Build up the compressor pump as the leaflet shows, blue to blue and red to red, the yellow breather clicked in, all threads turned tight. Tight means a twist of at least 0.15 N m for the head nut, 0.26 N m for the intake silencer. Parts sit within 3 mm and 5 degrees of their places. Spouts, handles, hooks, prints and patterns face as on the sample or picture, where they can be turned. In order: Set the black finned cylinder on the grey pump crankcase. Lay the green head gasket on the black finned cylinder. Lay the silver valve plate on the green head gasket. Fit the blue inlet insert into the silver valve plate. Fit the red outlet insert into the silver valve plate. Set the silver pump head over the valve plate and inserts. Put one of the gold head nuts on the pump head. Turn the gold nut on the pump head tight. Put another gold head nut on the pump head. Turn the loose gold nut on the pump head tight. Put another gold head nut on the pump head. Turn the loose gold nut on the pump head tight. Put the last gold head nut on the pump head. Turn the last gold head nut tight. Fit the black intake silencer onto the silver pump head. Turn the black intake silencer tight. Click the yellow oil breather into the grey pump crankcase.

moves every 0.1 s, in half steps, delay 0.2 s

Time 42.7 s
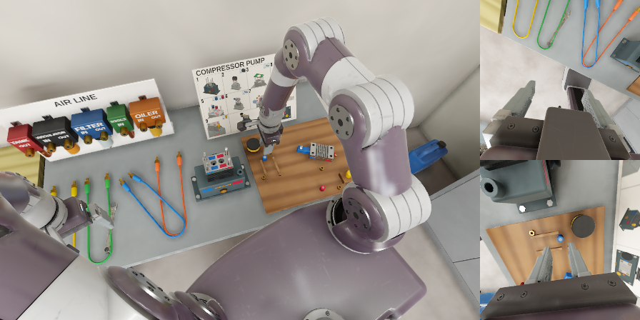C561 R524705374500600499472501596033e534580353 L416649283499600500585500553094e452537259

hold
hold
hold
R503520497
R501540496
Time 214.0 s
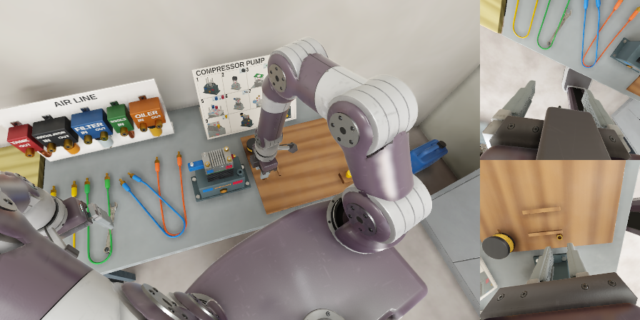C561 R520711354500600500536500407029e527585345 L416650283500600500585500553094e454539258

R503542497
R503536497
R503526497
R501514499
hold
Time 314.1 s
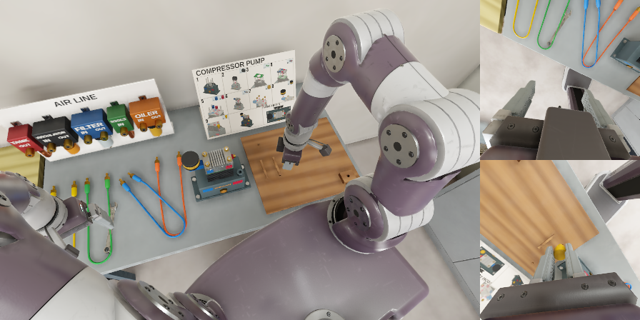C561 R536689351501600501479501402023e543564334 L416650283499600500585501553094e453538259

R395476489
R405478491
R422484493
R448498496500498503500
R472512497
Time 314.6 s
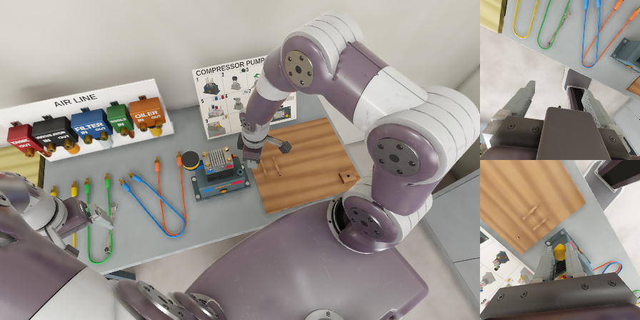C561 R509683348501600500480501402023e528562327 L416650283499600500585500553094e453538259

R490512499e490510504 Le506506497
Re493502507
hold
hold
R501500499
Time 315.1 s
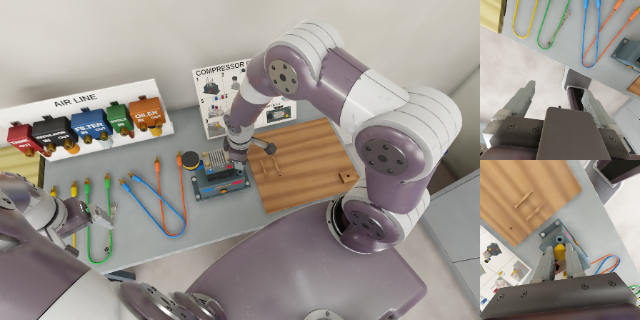C561 R501684348500600500481500402023e524564326 L416650283500600500585500553094e453539258

hold
hold
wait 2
R506508500
R507520501
R506528500
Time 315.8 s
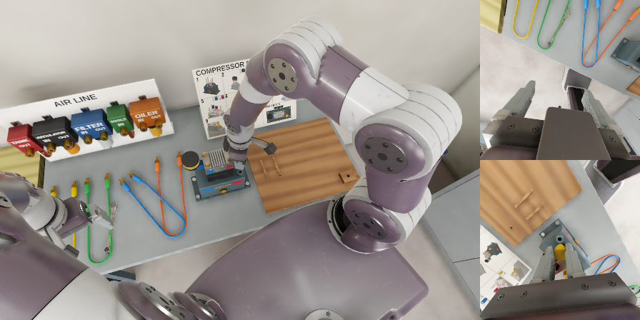C561 R501684348500600500481500402023e523564327 L416650283500600500585500553094e453538258

R503530500
R500526500
R501518499
R501512499
R501510499
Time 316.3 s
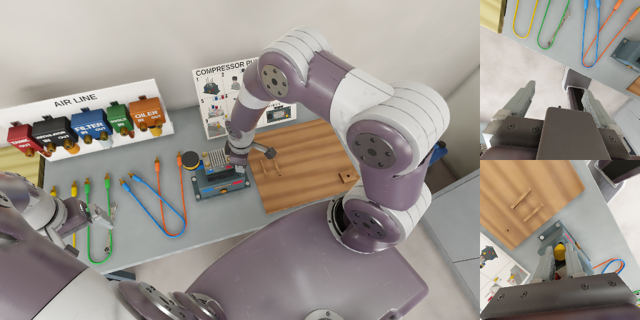C561 R501691348501600500481500402023e521570329 L416650283500600500585500553094e453538258

R501510499499500501500
R501510499
R503510500
R504510499
R501506499
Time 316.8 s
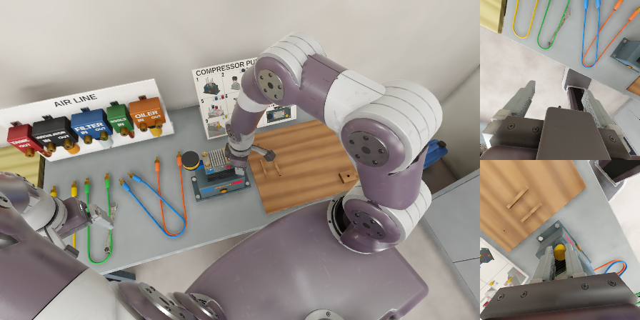C561 R501695348500600500481500402023e520573330 L416650283500600500585500553094e453538258

hold
hold
R501504499500500500500
hold
hold
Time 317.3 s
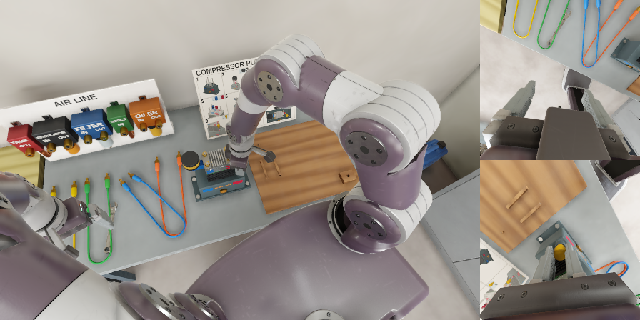C561 R501696348500600500481500402023e520573331 L416650283500600500585500553094e453538258

R501510499
R503516497
R503522497
R503528497
hold
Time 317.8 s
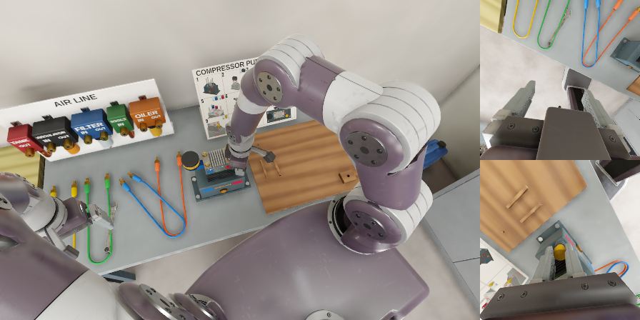C561 R501696348500600500481500402023e520574331 L416649283499600500585500553094e453538258

hold
R503518500
R503510500
R503502500
R501496499
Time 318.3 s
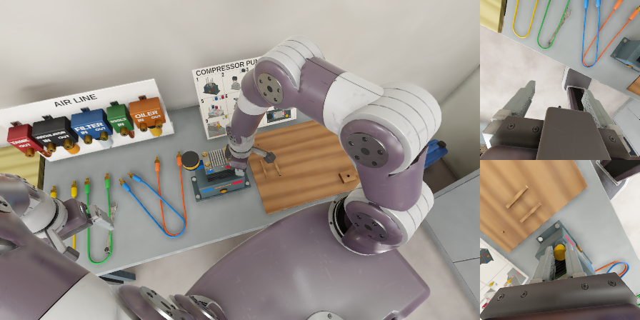C561 R501696348500600501481500402023e520574331 L416650283499600500585500553094e453539258

R501494499
hold
hold
hold
R501496499500500500510
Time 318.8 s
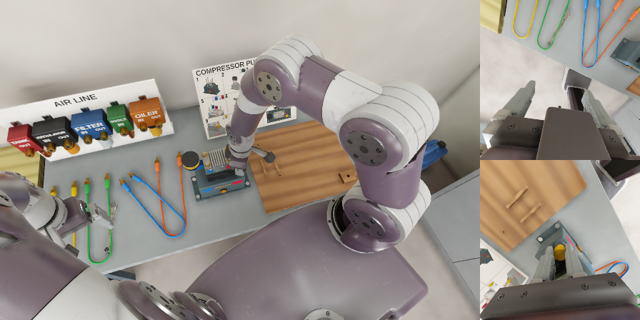C561 R501696348500600500481500402023e520573330 L416649283500600500585500553094e453538258

R501494499
R504480499
R504464499
R503448497
R504436499499500499537
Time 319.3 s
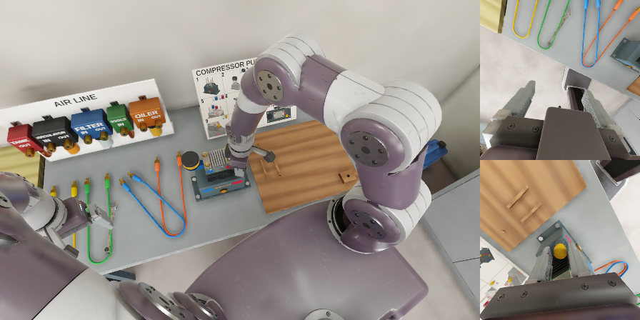C561 R501694348500600501481501402033e521572330 L416649283500600500585500553094e453538258

R510430499
R518428496
R531430494
R542432494
R549436493
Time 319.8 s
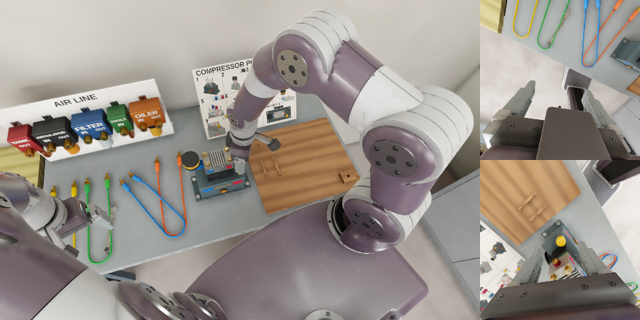C561 R503677348500600500481500402070e527558324 L416650283500600500585500553094e453538258

R548442491
R538456493
R527472496
R514486497
hold
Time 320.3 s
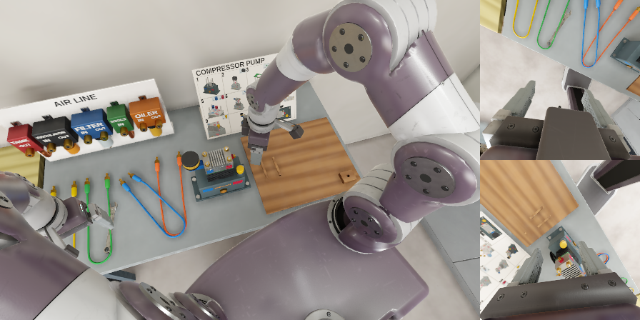C561 R514661346500600500481500402070e539546317 L416649283500600500585500553094e453538258

hold
hold
hold
hold
hold
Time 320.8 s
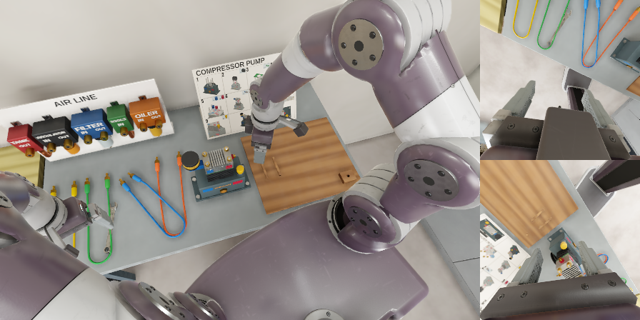C561 R515660346500600500481500402070e540545316 L416650283500600500585500553094e453538258

hold
hold
hold
hold
hold
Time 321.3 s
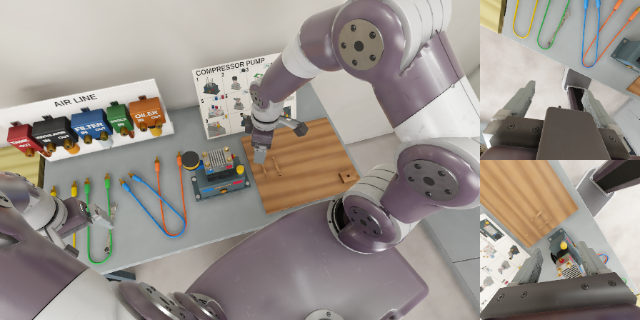C561 R515660346500600500481500402070e540545316 L416650283500600500585500553094e453538258

hold
hold
hold
hold
hold
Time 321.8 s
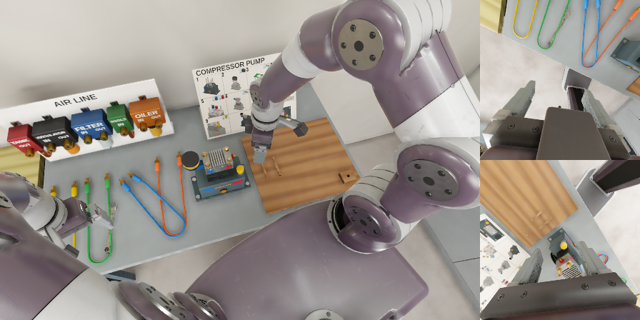C561 R515660346500600500481500402070e540545316 L416650283500600500585500553094e453538258

done
